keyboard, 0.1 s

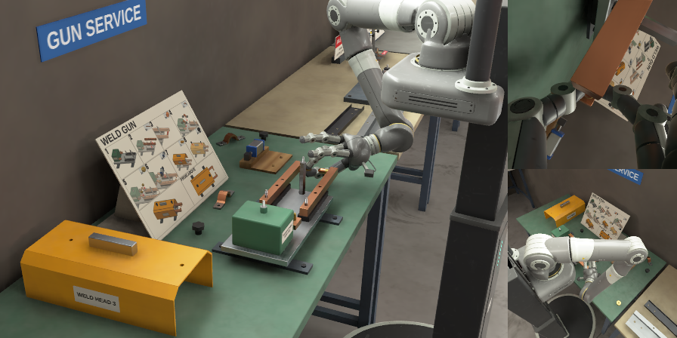R 173 776 1671, -93 26 -26, -14 -90 -41, 9, tips 0 -20 175, 30 95 177, 0 13 177, -30 94 176. Base. Camera 851, 0 42 91, 100 0 0

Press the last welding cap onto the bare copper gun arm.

> a1 x9 thumb 0 -9 4 middle 0 14 7
